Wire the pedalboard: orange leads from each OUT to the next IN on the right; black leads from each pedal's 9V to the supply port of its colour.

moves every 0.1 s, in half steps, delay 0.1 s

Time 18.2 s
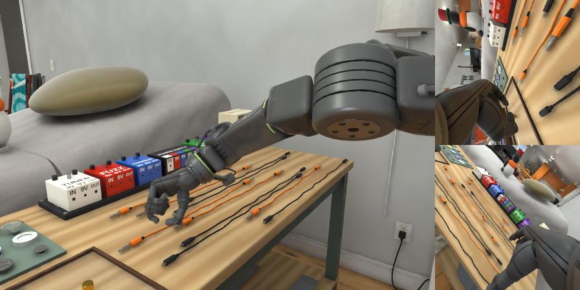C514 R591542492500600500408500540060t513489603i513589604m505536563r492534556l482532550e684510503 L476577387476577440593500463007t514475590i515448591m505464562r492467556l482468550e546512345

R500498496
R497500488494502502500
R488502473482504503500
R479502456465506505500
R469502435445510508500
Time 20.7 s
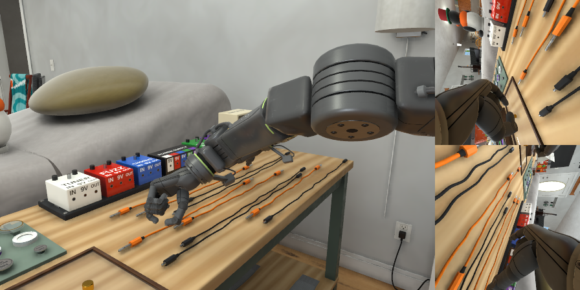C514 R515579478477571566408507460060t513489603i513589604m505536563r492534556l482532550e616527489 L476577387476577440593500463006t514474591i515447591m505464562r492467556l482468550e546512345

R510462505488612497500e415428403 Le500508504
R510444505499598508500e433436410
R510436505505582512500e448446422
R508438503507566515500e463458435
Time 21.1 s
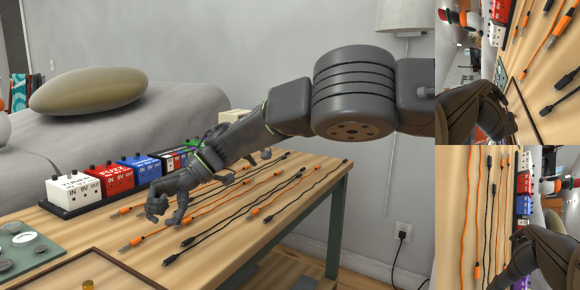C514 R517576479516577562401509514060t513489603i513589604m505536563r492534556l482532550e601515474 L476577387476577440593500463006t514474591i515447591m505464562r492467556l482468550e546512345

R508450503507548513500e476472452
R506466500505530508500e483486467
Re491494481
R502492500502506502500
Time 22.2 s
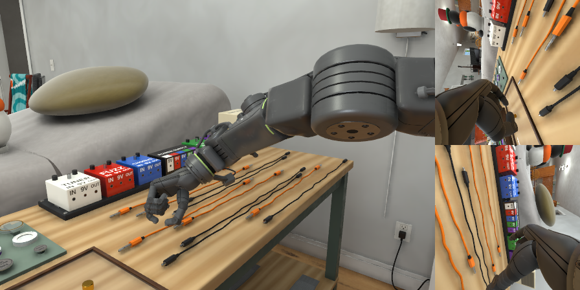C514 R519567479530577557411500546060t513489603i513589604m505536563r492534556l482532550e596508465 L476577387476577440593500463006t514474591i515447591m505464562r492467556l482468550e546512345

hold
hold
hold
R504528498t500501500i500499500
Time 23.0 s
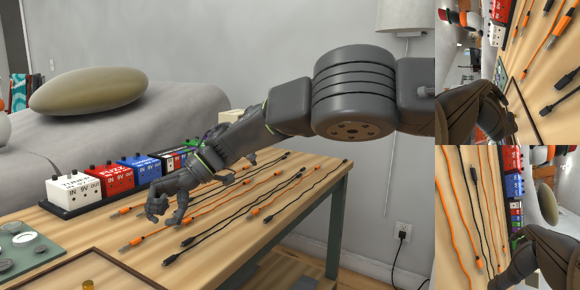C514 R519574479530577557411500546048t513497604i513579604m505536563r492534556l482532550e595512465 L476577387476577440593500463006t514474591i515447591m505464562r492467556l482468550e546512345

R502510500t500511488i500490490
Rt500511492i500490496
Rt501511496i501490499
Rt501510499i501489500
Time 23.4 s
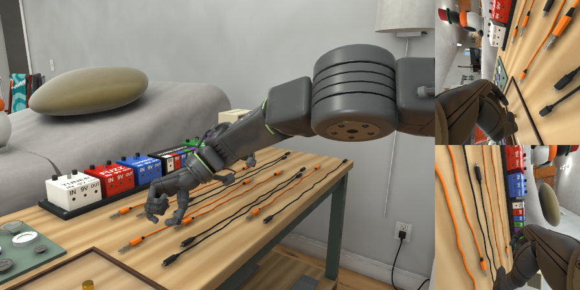C514 R519577479530577557411500546026t513511592i513565592m505536563r492534556l482532550e595514465 L476577387476577440593500463006t514474591i515447591m505464562r492467556l482468550e546512345

Rt501511499i501495500
Ri501495500
Ri501496500 B502500497
Rt500501500i500498499 B510500487
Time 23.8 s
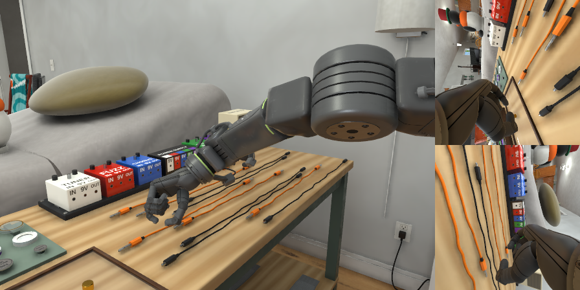C514 R519577479530577557411500546012t514522591i514557592m505536563r492534556l482532550e595514465 L476577387476577440593500463006t514474591i515447591m505464562r492467556l482468550e546512345

Rt500496499i501495498m500500498r500500499l500501499 B522500472
Rt500498500i500499500m500500499r500500499l500501500 B534500458
B542500448
Rt500503500i500499500m500500499r500500499l500500499 B544499445
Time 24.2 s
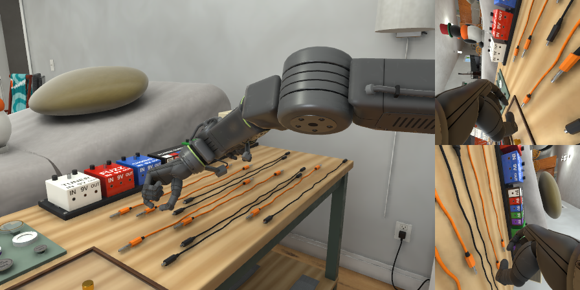C514 R520577495535577554416500554010t514522590i515553591m505536562r492534555l482533550e594515472 L469577407471577443589500455006t514474591i515447591m505464562r492467556l482468550e537512357

Ri499500500m500500501r500500501l500499500 B541499449
Rt500501500i500498500 B532500459
Ri499501500r500500501l500500501 B521500474
Rt500501500i500501500
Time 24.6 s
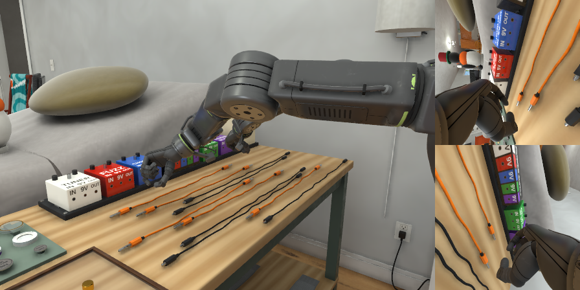C514 R523578520542577549424501565007t514524590i515552591m505536562r492534556l482532550e594514488 L461578440464577447582500443006t514474591i515447591m505464562r492467556l482468550e520512381

hold
hold
hold
hold
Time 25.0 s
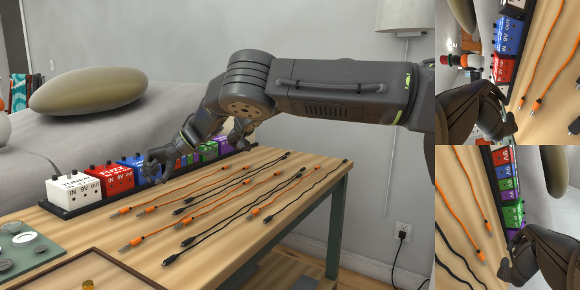C514 R524576520542577549424500565007t514525590i515554591m505536563r492534556l482533550e594514490 L461577441463577447582500443006t514474591i515447591m505464562r492467556l482468550e519512384

hold
hold
hold
hold
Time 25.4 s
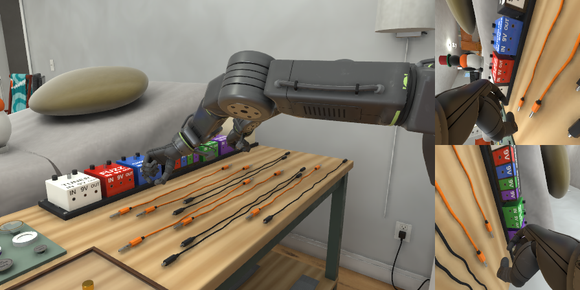C514 R524577521542577549424500565007t514525590i515554591m505536563r492534556l482533550e594514489 L461577441463577447582500443006t514474591i515447591m505464562r492467556l482468550e519512384

hold
R506520504500498500500 L502520502500504500500
R507540511500496500500 L504540506500506500500
R511560513500494500500 L504558506500510500500
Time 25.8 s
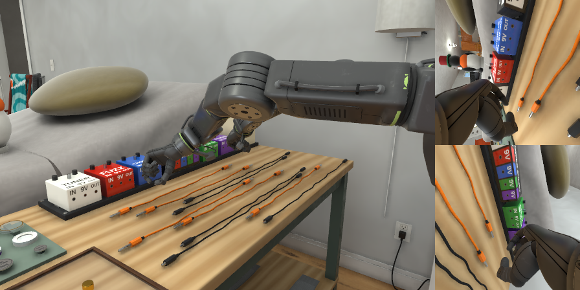C514 R524578521542577549424500565007t514525590i515554591m505536563r492534556l482533550e594515489 L461578441463577448582500442006t514474591i515447591m505464562r492467556l482468550e519512385

R509566513500492500500 L504564506500510500500
R507566509 L504564504500512500500
R506560504500494500500 L504560502500510500500e506548504
R504550500 L502550500e506546502
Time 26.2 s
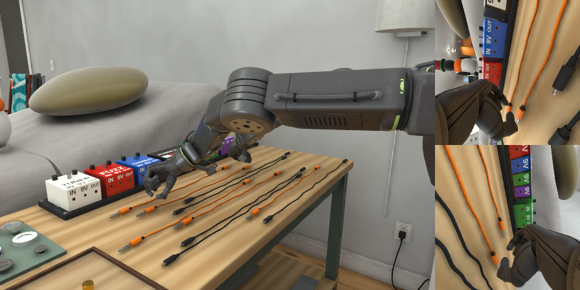C514 R525589523540577550422501562007t514525590i515554591m505536563r492534556l482533550e595521490 L461589443460577450578500438006t514474591i515447591m505464562r492467556l482468550e519519386

R504538500 L502538498
R502524500 L502524498
R504514500 L502514498
hold
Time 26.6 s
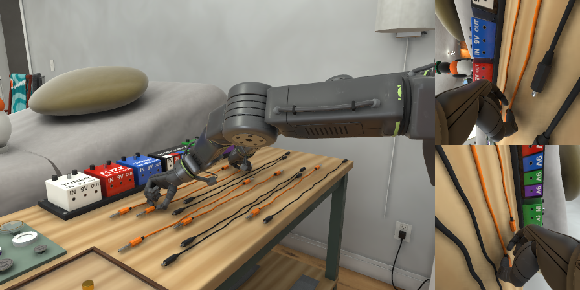C514 R525595524540577551421501561007t514525590i515554591m505536563r492534556l482533550e594526489 L461595443459577450577500436006t514474591i515447591m505464562r492467556l482468550e520524386

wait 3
Lt501501500
hold
L502498500
hold
hold
Rt500502500i500498500 Lt500498500i500502500
Rt500504500i500495500 Lt500495500i500505500
hold
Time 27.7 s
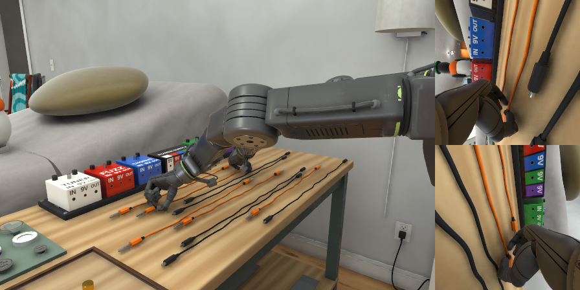C514 R525596524540577551421501561007t514525590i515554591m505536563r492534556l482533550e594526489 L461596443459577451577500436007t515475590i515447591m505464562r492467556l482468550e520525386

Rt500503500i500495500 Li500505500
R502500498i500495500 Lt500498500i501505500
Rt500502500 Lt500498500i501505500
Rt500503500i500495500 Lt500497500i501505500
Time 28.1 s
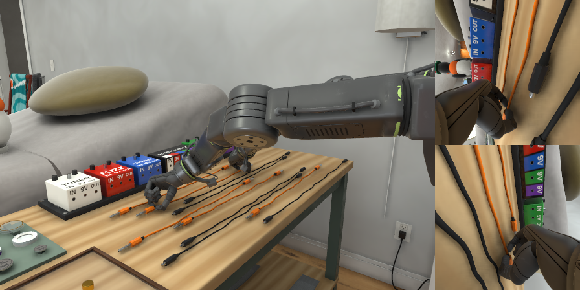C514 R525596524540577551421500561000t514529590i515548592m505536563r492534556l482533550e594526489 L461596443459577451577500436000t515470590i515452592m505464562r492467556l482468550e520525387

Rt500503500 Lt500499499i500502499r500500499
Rt501500500i500499500 Lt501496497i501505497m500500498r500500498l500499499
Rt501503498i501496498m500501499r500500499l501500499 Lt501495497m500500497r500500497l501500498
R502500500t501505497i501495497m500500497r500500497l501500498 Lt500497499i500504499
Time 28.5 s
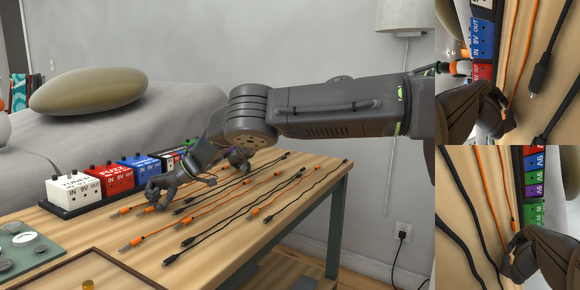C514 R525596524540577551421500561000t514530591i515546592m505536563r492534556l482533550e594526488 L461596443459577451577500436000t515470590i516454592m505464562r492467555l482467549e520525387

R502494500 L504494498t500496499i500504499m500500497r500500497l500500498
R504484498m500500497l501500498 L504484498i500505498m500500497l500500498
R511460493t500504498i501496498m500500497r500500498l500500498e507466513 L509458493i501504498r500500498
R517430487t500502499i500497499r500500498l500500498e516444523 L517430487t500497498i501503498m500500498r500499498l500499499
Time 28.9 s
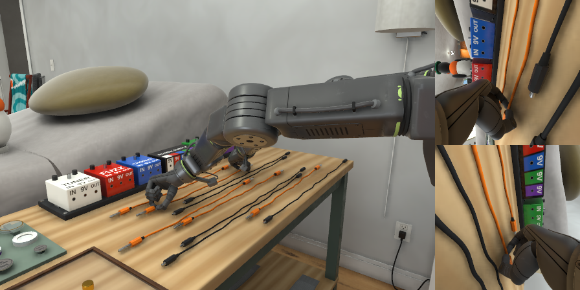C514 R525595524540577551421501561000t515530590i516546592m505536560r492534553l482533548e594526489 L461595443459577451577500436000t515470591i516455592m506464558r492467552l482467547e520525386

R530404478m500500498 L530402478r500499499
R538384473r500501499l500501499e534404533 L538384471
R545374469500500500500r500501499e534388525 L543374467
R545372469t501503499i501497498e529376508 L543372467e494416447
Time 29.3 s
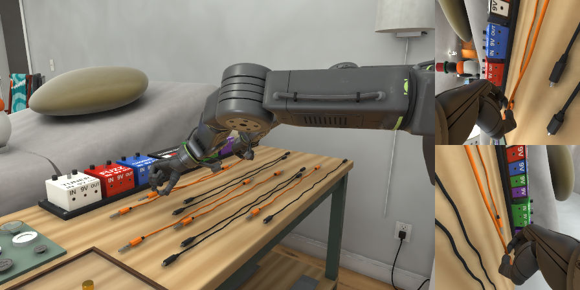C514 R528582521539577551421500561000t515530590i516545592m506536557r492534551l482533546e598515494 L464582440459577451577500436000t515470590i516455592m506464556r492466550l482466546e517515380

R538378473t501504498i501496498e525378492 L536378473t500496498i500504498r500499500e503412460
R532388478m500501499r500501499l500500499e521394484 L530388478t500495498r500499499l500500499e508418473
R521402488t500505498m500501498r500501498e518412479 L521402486i501505497m500499499e511432483
R515420493e514432479 L513420491m500499498r500499498l500499499e513444489
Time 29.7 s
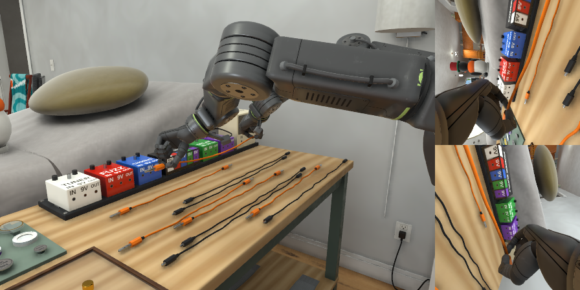C514 R534562516539577551420500560000t515530590i516545592m506537557r492535551l482534546e603495494 L470562436459577451577500436000t515470590i516455592m506464556r492465550l482466546e516501371

R508446497l500501499e505456482 L506446496i501504498l500499499e510464497
Rt500503499i500497498 Lt500497499m499500500e506482500
Rm500500501r500500501 Lm500500501r500500501l501500501
Rl501499501 Lm500500502l501501501
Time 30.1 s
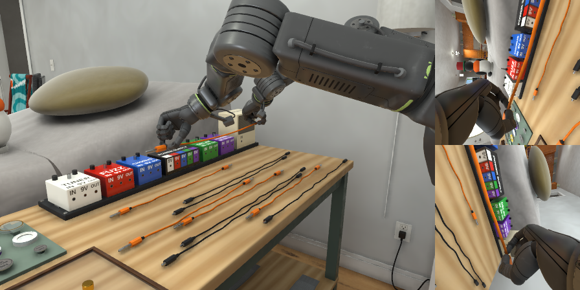C514 R536552515539577551421500561000t515530590i516545592m506537555r492535549l482535544e605485492 L472552435459577451577500436000t515470590i516455592m505463555r492464549l482465544e518493370

Rm500499502 Li500503498r500501502
hold
B502497500
B506488500
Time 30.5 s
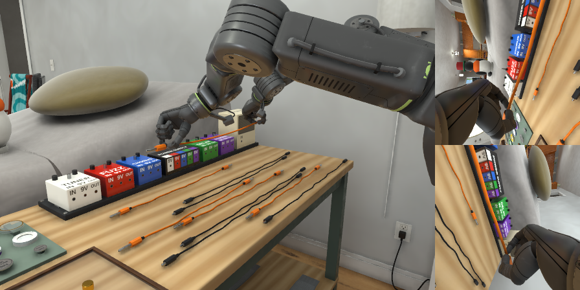C514 R536552515539577551421500561000t515530590i516545592m506537556r492535550l482534545e605485492 L472552435459577451577500436000t514470591i516455592m505463556r492465550l482466545e518493370

R502500502 B513475500
B520463500
B525453499
B528447499
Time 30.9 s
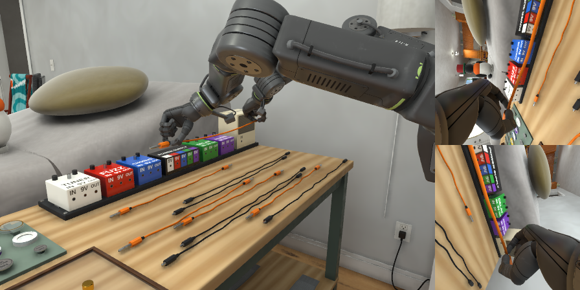C514 R537551525539576551421500561000t515530590i516545592m506536557r492535550l482534545e607485502 L473552444459577451577500436000t514470591i516455592m505463556r492465551l482466545e519493380

B529445500
B529447500
B526452500
B521460499
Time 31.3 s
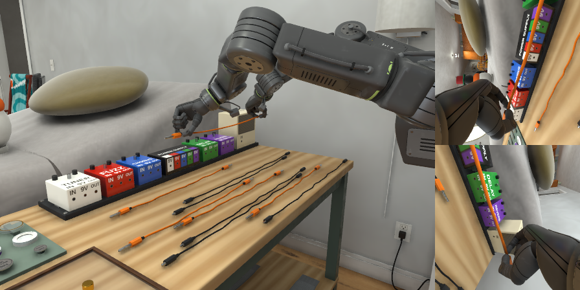C514 R541552551539577551421500561000t515530590i516545592m506536557r492535550l482534545e611485526 L477552470459577450577500436000t514470591i516455592m505463556r492465551l482466545e523493405

B515471500
B509484500
hold
hold
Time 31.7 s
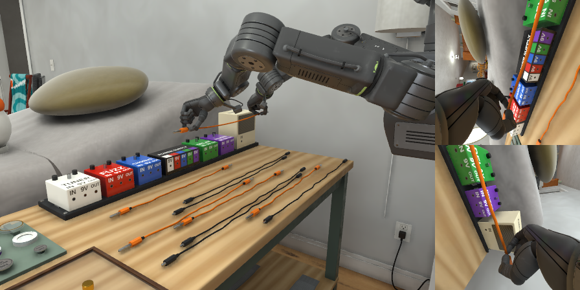C514 R544552566539577550421500561000t515530590i516545592m506536557r492535550l482534545e613485541 L480552485459576450577500436000t514470591i516455592m505463556r492465551l482466545e525493419

hold
hold
hold
hold
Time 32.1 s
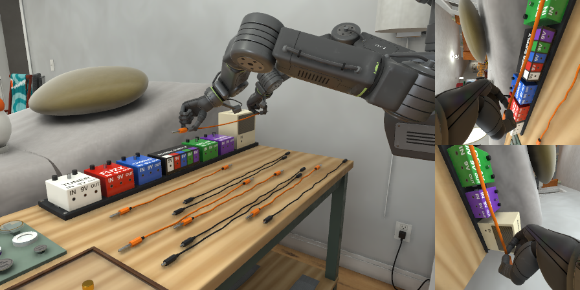C514 R543552564540576551421500561000t515530590i516545592m506536557r492535550l482534545e613485541 L479552484459577451577500436000t514470591i516455592m505463556r492465551l482466545e525493419

hold
hold
hold
hold
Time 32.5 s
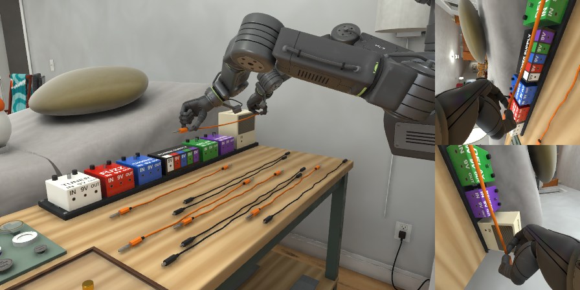C514 R544552565540577551421500561000t515530590i516545592m506536557r492535550l482534545e613485541 L479552484459577451577500436000t514470591i516455592m505463556r492465551l482466545e525493419

R498500498500490500500 L520500522500510500500
R494500494500478500500 L539500543500522500500
R491500491500464500500 L559504567500534500500
R491502491500458500500 L568508578500540500500e507502535
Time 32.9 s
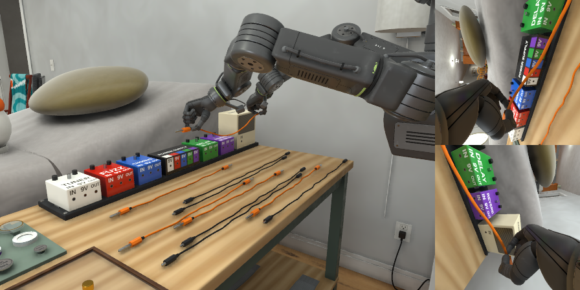C514 R543552565536576553417500556000t515530590i516545592m506536557r492535550l482534545e614485542 L482552488456577453572500431000t514470591i516455592m505463556r492465551l482466545e525493420

R489506491500454500500e530508528 L572514582500544500500e509502537
R489510491500452500500e533520537 L570518582500546500500e509506537
R489512491500450502500e537532543 L568524580500548500500e507512535
R489514493500450502500e539540545 L564526575502548500500e505516533
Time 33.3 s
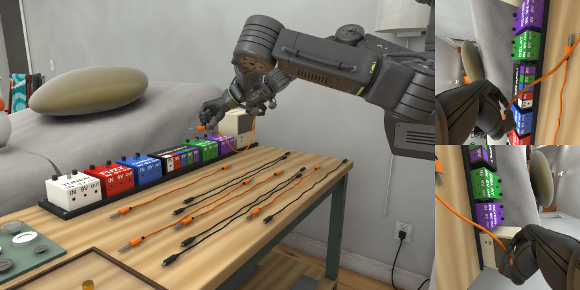C514 R540553564521576561405501532000t514530590i516545592m506536557r492535550l482534545e618485546 L493555502446576465553499415000t514470591i516455592m505463556r492465551l482466545e527493426

R489514493500452502500e539542543 L561530571502546500500t501496498i501504498
R490516495500452500500e539546541 L557532567502546500500r499500499
R490518495500452500500t501504498i501496498 L551536560500546500500t501495498i501505498m500500499
R490518497500452500500m500501499 L548538558500548500500i501505497r500499498l500499499
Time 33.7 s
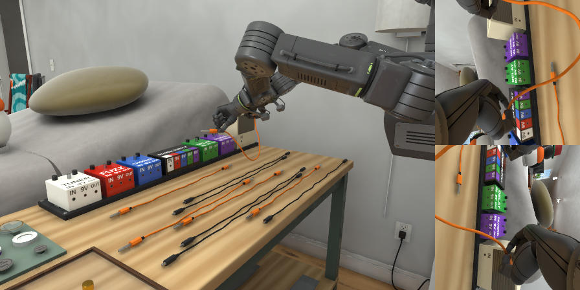C514 R537556563504576564400500505000t514530590i516545592m506536557r492535550l482534545e625491553 L503560515438576481529500404000t515470590i516455592m505463557r492465550l482466545e528496431

R490520497500452502500t501505498i501495498r500500499l500501499 L544540554500548498500m500500498
R490520497500452502500m500501498 L540542551502546498500
R492522499498450500500 L534542547502546498500l500500499
R492524499498450500500r500500499 L531542545502546500500e501528516
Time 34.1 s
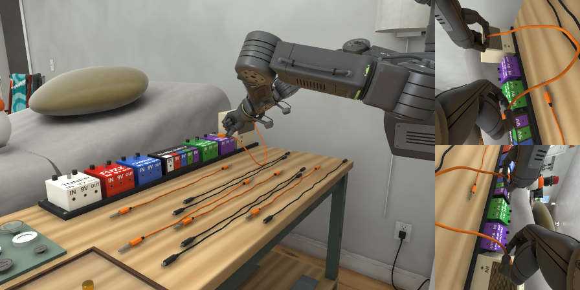C514 R535559562486576563402500478000t515530591i516545592m506537555r492535549l482535545e630496557 L510567524436577497503499400000t515470590i516455592m505463555r492464549l482465544e528500434

R492524501498452500500e515524513 L527542538502548500500
R490522501500452500500e511524511 L523542536500548500500
R492524501500452500500e502514504 L520542532500546500500
R490522503500452502500e487494493 L514540531500546500500
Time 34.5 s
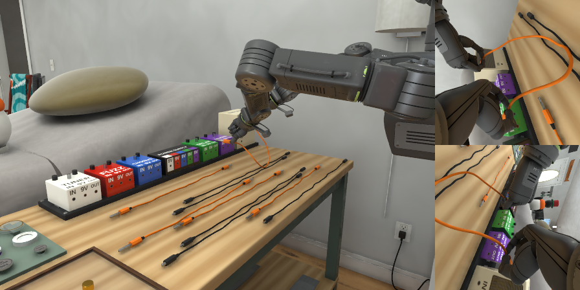C514 R533564563470577556412501452000t515530591i516545592m506538555r492535549l482535544e633499559 L514574532437577515476499403000t515470590i516455592m505463555r492465549l482466544e528504436

R490520505500456502500e490514499 L510536525502544500500
R487516507502458502500e503558512 L506532521502540500500
R489516507502460502500e514594521 L503526518502538500500
R492516505500460502500 L501524516500536500500t500496498i500504498
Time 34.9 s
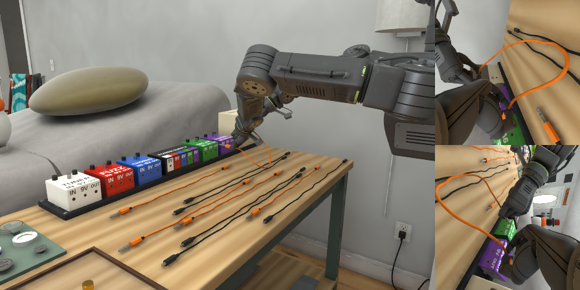C514 R530567564457577547427501432000t515530591i516545592m506538555r492535549l482535544e633501559 L516580537443576530454500411000t515470590i516455592m505463555r492465549l482466544e529507439

R491516507500468502500 L497522516500530500500t500497499i500503499m500500501l500500501
R489518509500478502500 L493524515r500500501
R487516509 L491520511m500500502l500501502
Li501503498r500501502
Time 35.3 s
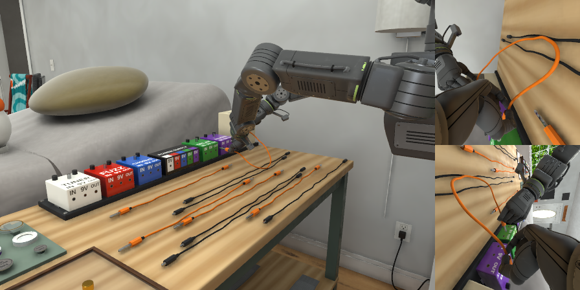C514 R528570565449577539439500420000t515530591i516545592m506538555r492535549l482535544e635515561 L515584540448577538440500420000t514470591i516455592m505463555r492465549l482466545e532506445

Rt500504498i500496498 L498504502
Ri500497498m500500501r500500501
Rl500499501
Rm500499502
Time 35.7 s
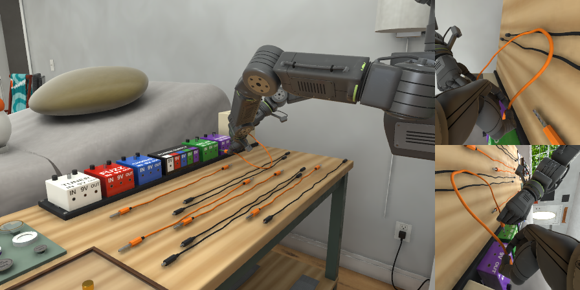C514 R527571566448577538440500420000t515530591i516545592m506538555r492535549l482535544e633518561 L515585541448576538440500420000t514470591i516455592m505463556r492465551l482467546e533507447

Rr500500501
hold
R500498496 L500500494
hold
R500498494
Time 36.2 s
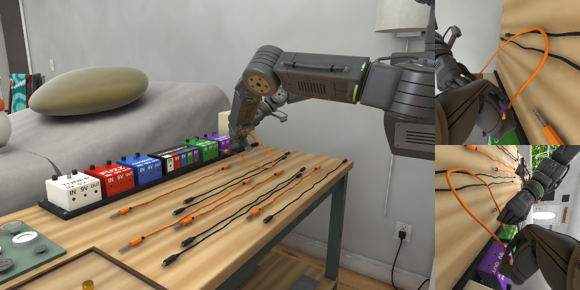C514 R527571566448577538440500420000t514530591i516545592m506536557r492535550l482534545e633518561 L515585541448576538440500420000t514470591i516455592m505463556r492465551l482467546e533507447

R500498496
hold
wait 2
L496500500500502498500
L492500503
